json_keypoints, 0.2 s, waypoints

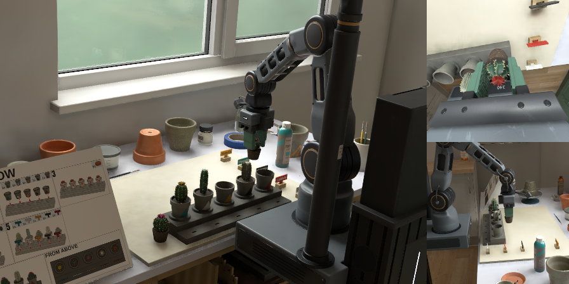R 397 -71 172, 0 0 -100, 2 -100 0, 33. Base. Camera -858 1238 846, 69 -63 -35, -65 -75 7
{"arm": {"points": [397.0, -70.9, 291.7, 396.2, -44.1, 171.7, 397.1, -97.6, 171.7]}, "base": [0.0, 0.0, 0.000]}

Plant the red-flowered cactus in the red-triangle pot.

{"arm": {"points": [347.9, -63.4, 289.6, 346.4, -53.2, 169.7, 346.8, -73.2, 169.6]}, "base": [0.1, 0.0, -0.001]}
